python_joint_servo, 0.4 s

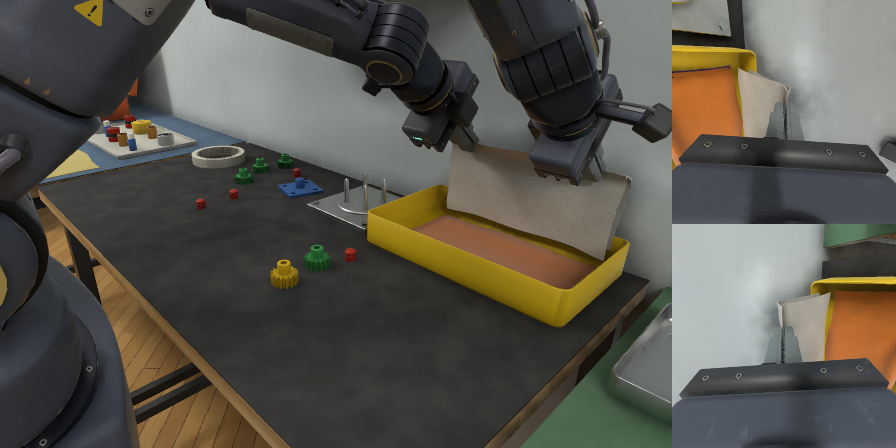R joints 8 37 -6 88 -55 4 -53, 683 -336 960, 76 -5 -65, -64 4 -76, 2. L joints -29 72 17 55 -87 47 -12, 693 -156 960, 77 -4 -64, 64 -4 77, 3. Torso joints 498. Base. Camera 60 -515 1144, 64 65 -41, 71 -71 -1
right.servo_j([0.136, 0.642, -0.109, 1.529, -0.960, 0.064, -0.933])
right.gripper.move(0.002)
left.servo_j([-0.510, 1.250, 0.305, 0.952, -1.518, 0.828, -0.206])
left.gripper.move(0.003)
torso.move(0.498)
base.move(0.000, 0.000, 0.000)

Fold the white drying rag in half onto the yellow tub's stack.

right.servo_j([0.128, 0.643, -0.122, 1.533, -0.960, 0.056, -0.929])
right.gripper.move(0.001)
left.servo_j([-0.509, 1.250, 0.307, 0.954, -1.515, 0.830, -0.209])
left.gripper.move(0.005)
